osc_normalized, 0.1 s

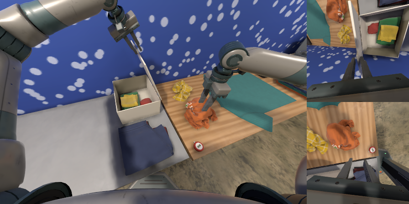R 474 -260 278, 0 0 -100, -100 0 0, 44. L 740 90 447, 42 -29 -86, -30 85 -43, 20. Base. Head 0 49. Camera 135 0 691, 66 0 -75, 0 -100 0

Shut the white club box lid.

[0.000, 0.000, 0.000, 0.000, 0.000, 0.000, 0.31, -0.013, 0.028, -0.009, -0.021, -0.002, 0.003, 0.68, 0.000, 0.000, 0.000, 0.000, 0.000]
